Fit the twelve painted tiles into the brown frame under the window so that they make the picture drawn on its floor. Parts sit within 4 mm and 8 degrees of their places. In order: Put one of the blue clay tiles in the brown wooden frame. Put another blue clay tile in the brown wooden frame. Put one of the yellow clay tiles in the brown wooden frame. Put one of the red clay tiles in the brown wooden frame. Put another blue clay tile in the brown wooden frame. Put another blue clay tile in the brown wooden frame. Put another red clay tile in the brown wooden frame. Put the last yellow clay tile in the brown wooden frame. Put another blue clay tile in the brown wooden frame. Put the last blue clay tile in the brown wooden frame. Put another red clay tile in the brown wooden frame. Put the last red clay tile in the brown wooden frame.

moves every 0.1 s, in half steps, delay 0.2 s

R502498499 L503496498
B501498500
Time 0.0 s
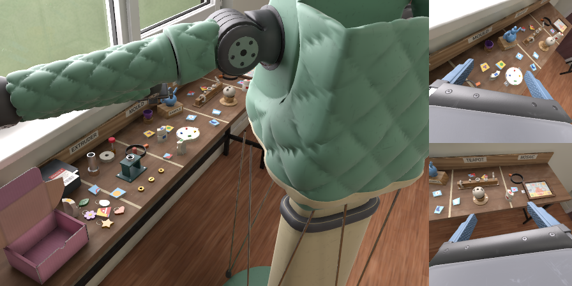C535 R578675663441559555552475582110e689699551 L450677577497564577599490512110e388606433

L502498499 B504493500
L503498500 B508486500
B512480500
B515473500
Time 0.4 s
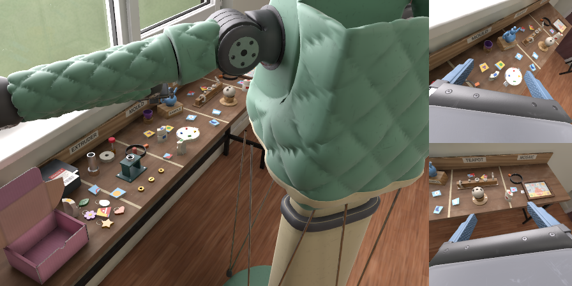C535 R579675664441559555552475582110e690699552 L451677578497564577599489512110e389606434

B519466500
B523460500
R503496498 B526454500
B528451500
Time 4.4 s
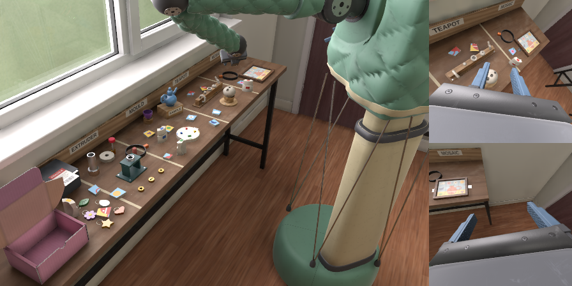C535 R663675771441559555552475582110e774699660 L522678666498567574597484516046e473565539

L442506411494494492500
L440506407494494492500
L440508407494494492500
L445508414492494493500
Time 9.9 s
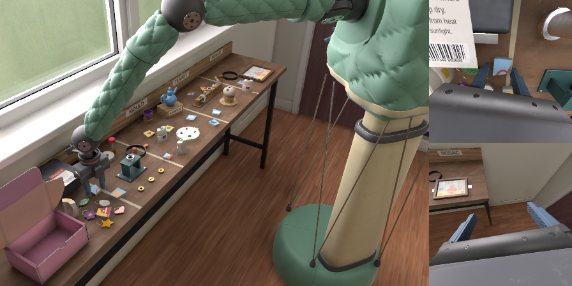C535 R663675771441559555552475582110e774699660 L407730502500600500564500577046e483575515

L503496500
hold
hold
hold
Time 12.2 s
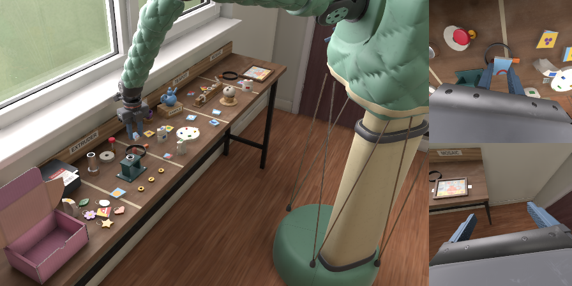C535 R663675771441559555552475582110e774699660 L435713571501600497579500561031e484555519

L578486627506522495500e484536515
L580488625508522497500e482546516
L582490626508522497500
L585492626506522498500
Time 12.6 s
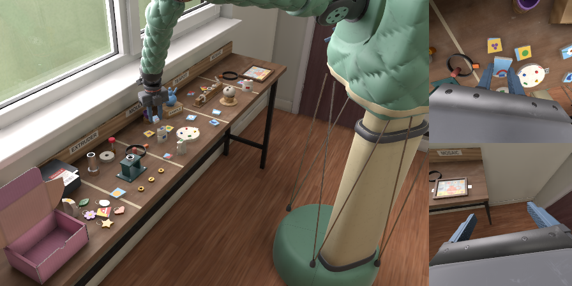C535 R663675772441559555552475582110e774699660 L452710598504600501587496548031e481560522

L581494624506522498500
L582496626508524497500
L585496626508524497500
L584498622507524500500
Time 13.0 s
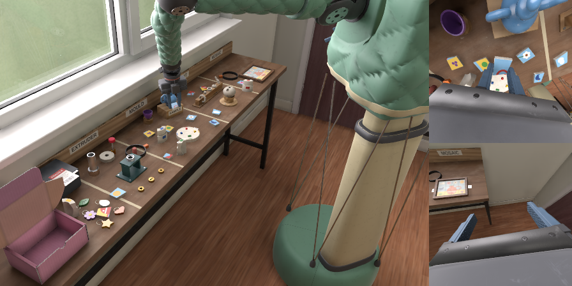C535 R663675771441559555552475582110e774699660 L467709621506600504593493535031e477569527

L586500620507524500500
L586500620507526500500
L586500620507526500500
L587502622506524501500
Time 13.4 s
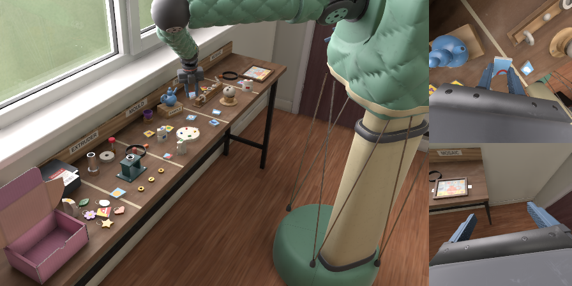C535 R663675772441559555552475582110e774699660 L485710647508599507598491518031e472586538

L585502619506524501500e489596598
L586504618505524504500
L589502618505524504500
L592506618504524502500
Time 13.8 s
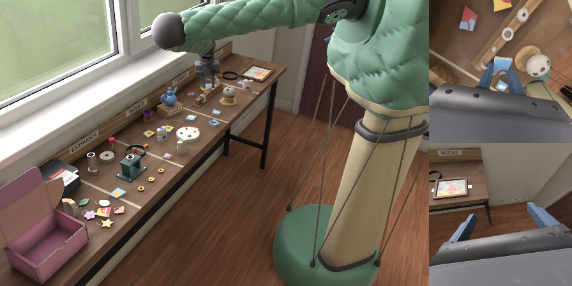C535 R663675772441559555552475582110e774699660 L505711676510599510599491496031e469611561

L589506618502524503500
L588508616504524505500e522578632
L591508617504524505500e529570638
L587510615501522504500
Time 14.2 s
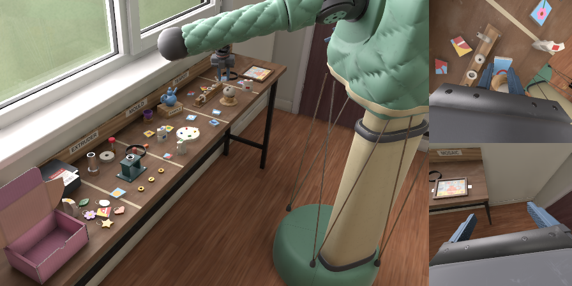C535 R663675772441559555552475582110e774699660 L522712698510599510598493481031e471625580

L589510618499522506500
L589512618499520506500
L587512615496520505500
L586514613495518506500
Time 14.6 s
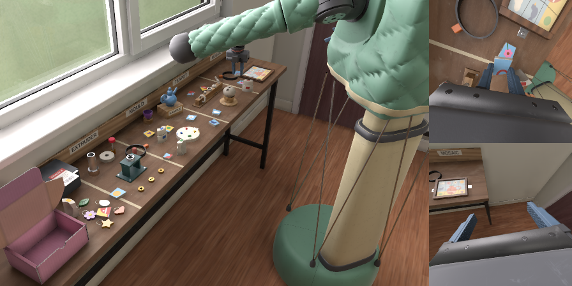C535 R663675772441559555552475582110e774699660 L543716727508599509593496462031e482642616

L584514612495516506500
L581512607495516506500
L571512594495514506500
L563512583496512505500
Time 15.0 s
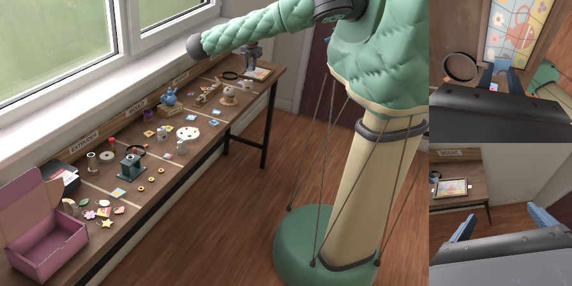C535 R663675772441559555552475582110e774699660 L559719748505600504588498452031e493647638

L547510562498508504500
L535506546497506502500
L518506524
L507502510
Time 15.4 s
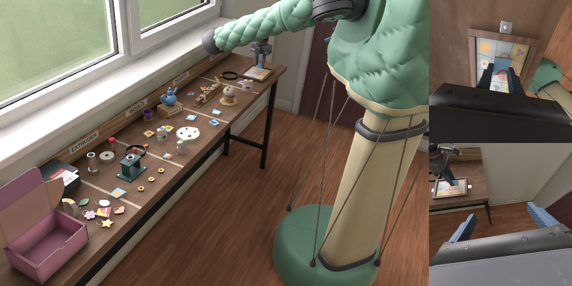C535 R663675772441559555552476582110e774699659 L574722768501600500583499444031e510649661

L501498502
hold
hold
hold
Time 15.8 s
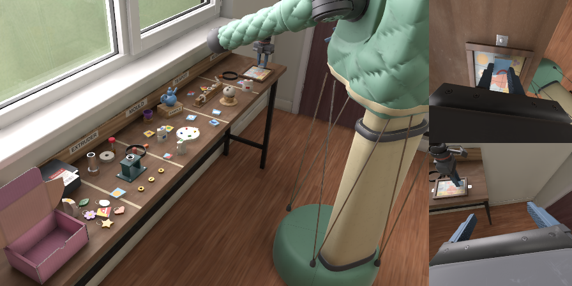C535 R663675772441559555552475582110e774699659 L576723770501600499583499444031e512649663

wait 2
L496496495
hold
L496498495
hold
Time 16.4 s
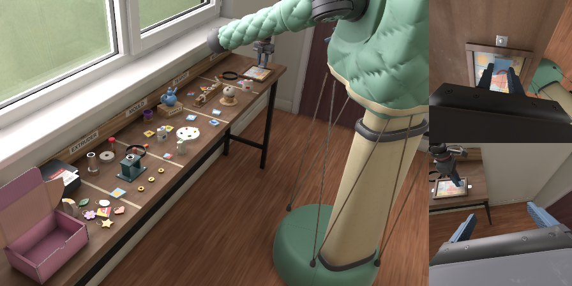C535 R663675772441559555552475582110e774699659 L575723770501600499583499444031e511649662

hold
L499502498497500502500
L498506501
L500510500497500502500
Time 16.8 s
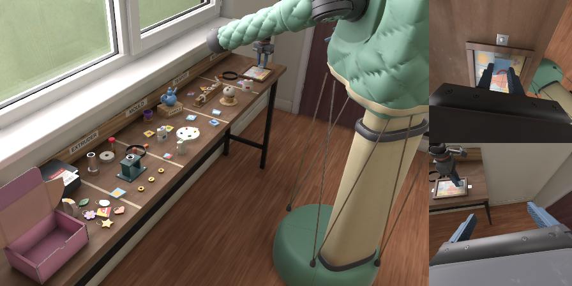C535 R663675772440559555552475582110e774699659 L575723770501600499583499444031e511649662

L499512498
L499512498
L499512498
L500508497
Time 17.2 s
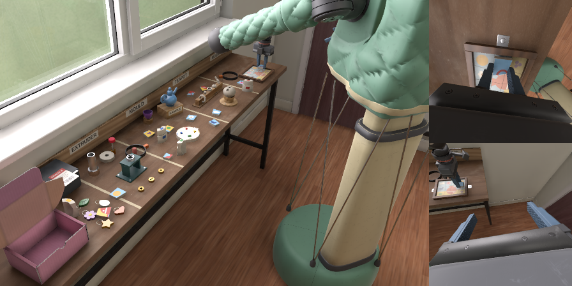C535 R663675772441559555552476582110e774699659 L575726770499600497583499444031e513650664

L500504497
hold
hold
L498500497500500500510
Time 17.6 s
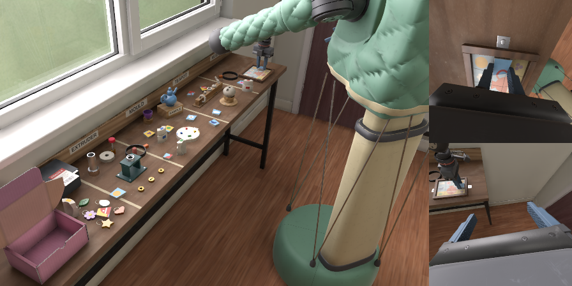C535 R663675772440559555552475582110e774699659 L575728770499600497583499444031e514651664

L498500497500500500507
hold
hold
L500496497
hold
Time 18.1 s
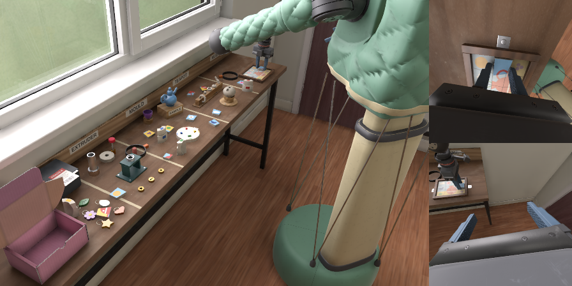C535 R663675772441559555552475582110e774699659 L575729770499600497583499444038e514651664

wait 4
L499486498
L498476494502500499514
L489468478502496499500
L479468458500490500500
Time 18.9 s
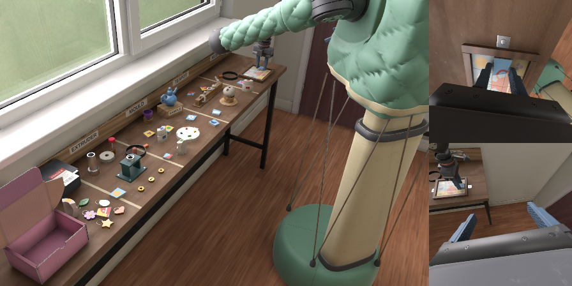C535 R663675772441559555552475582110e774699659 L575728770499600497583499444038e513651664

L467466440501484502500
L459466423501480502500
L453464408500476500500
L445462394500474500500
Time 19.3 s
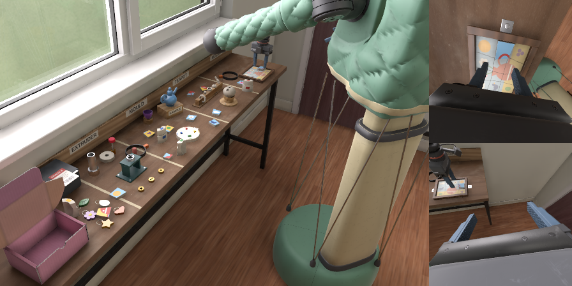C535 R663675772440559555552476582110e774699659 L571721763499600498586500449052e506649657

L439462386500470500500
L437464380500466500500
L434466372498464501500
L432466371497464502500
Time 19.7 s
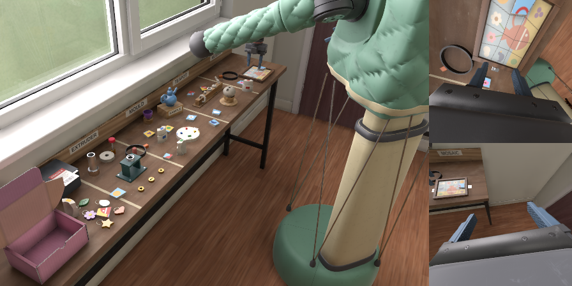C535 R663675772440559555552475582110e774699659 L558713739499600498595501470052e488644630

L431468372497462502500
L430468367497458502500e453450378
L432472371495458504500
L430474367495456506500
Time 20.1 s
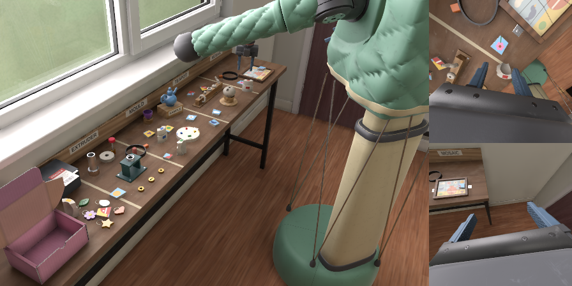C535 R663675772440559555552475582110e774699660 L544707715498600497600502494052e479639610

L430476367495456506500
L431478366496456508500
L431478369496454508500
L431480369496454508500
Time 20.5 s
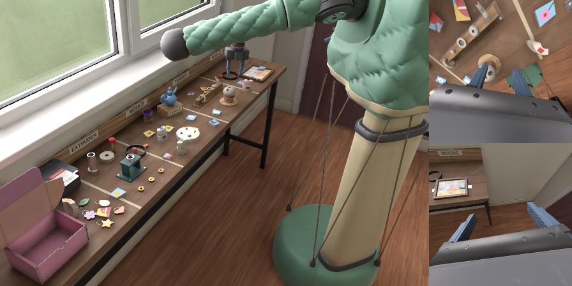C535 R663675771441559555552475582110e774699660 L529702687496600494597506525052e471625582

L431482366497454510500
L434484369497454510500
L430486367497452512500
L432488371497452512500
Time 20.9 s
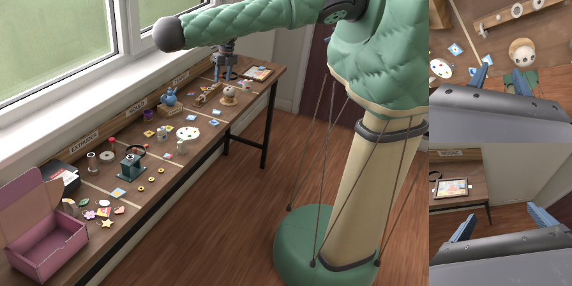C535 R663675771441559555552475582110e774699660 L514698660492599490582512555052e469606556

L432490371498452511500
L433490368500452513500
L433492368501452514500e539402433
L431492366499452516500
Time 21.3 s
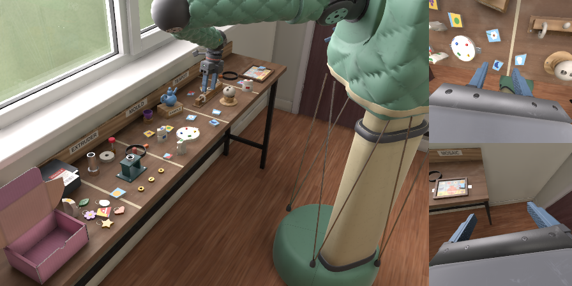C535 R663675771441559555552475582110e774699660 L497696628488598485552519583052e475574531

L432496371502452516500
L432498371502452516500
L431500369502452516500
L431502369503454518500
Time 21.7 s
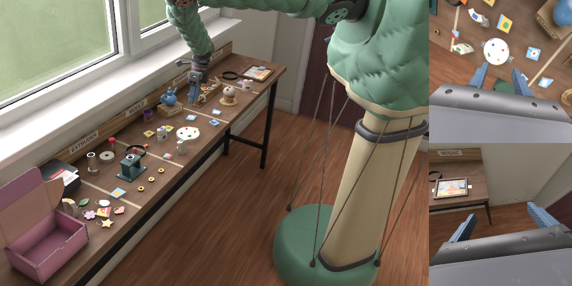C535 R663675771441559555552475582110e774699660 L481696600483597481517522596052e485554518

L431506369503454518500e535456466
L431508366503454518500e531468469
L432510371506456518500
L430514367506454518500
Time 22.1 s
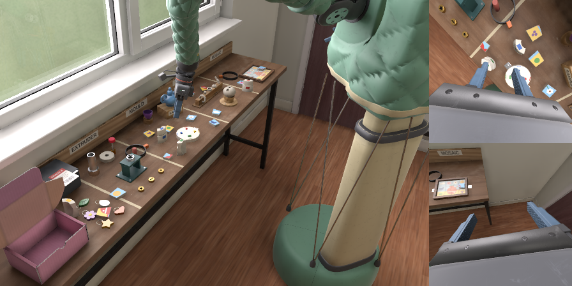C535 R663675772441559555552475582110e774699660 L467697576479595477484520597052e491544512

L432518371505456516500
L434524372505460516500
L433530375506464515500
L433536375505464514500
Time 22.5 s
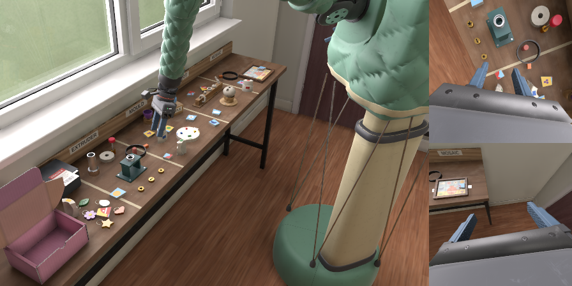C535 R663675771441559555552475582110e774699660 L452701548476593474451512587052e496540507

L436544383503468510500
L441550389502470509500
L446556398502474506500
L454554412501480504500
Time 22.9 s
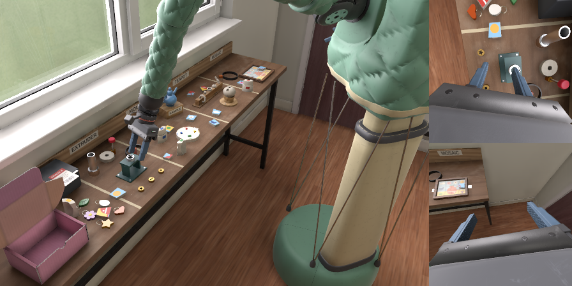C535 R663675771441559555552475582110e774699660 L435711519475592471428502569052e494547507

L465548434500486503500
L477536452500490503500
L487522472498494501500
L495510484
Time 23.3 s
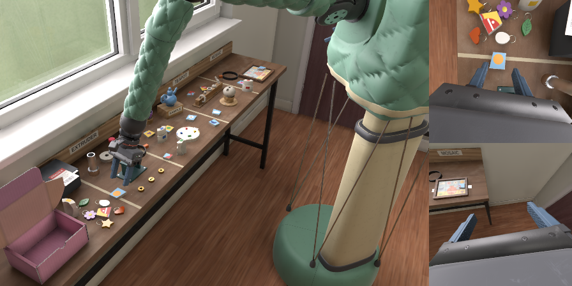C535 R663675771441559555552475582110e774699660 L426721503477592468419500559052e489555510

hold
hold
hold
hold
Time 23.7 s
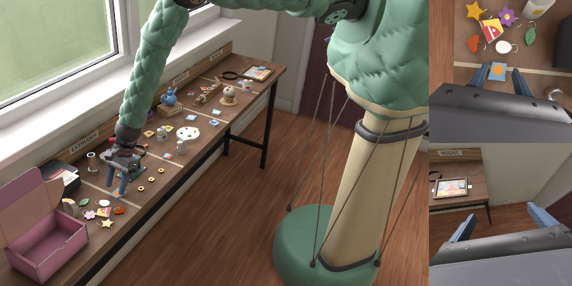C535 R663675772441559555552475582110e774699660 L424725499477592467418500557052e487558512

hold
L504498502
hold
L504496502
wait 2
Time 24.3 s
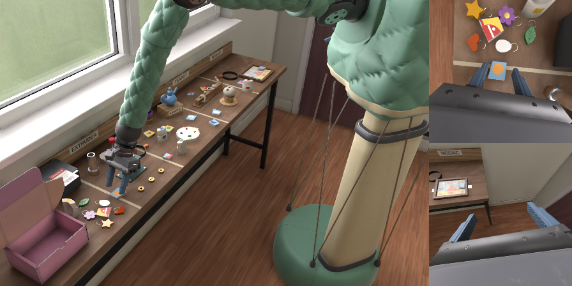C535 R663675771441559555552475582110e774699660 L424725499477592467418500557052e487558512

L505506496500498500500
L506514495
L505516496500498500500
L503512498
L503506498
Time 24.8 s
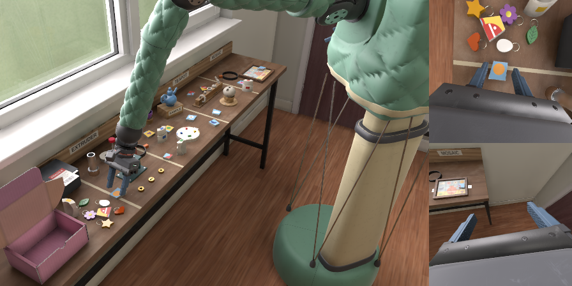C535 R663675771441559555552475582110e774699660 L425727499478592467417500556052e486561514

L504502499
hold
hold
hold
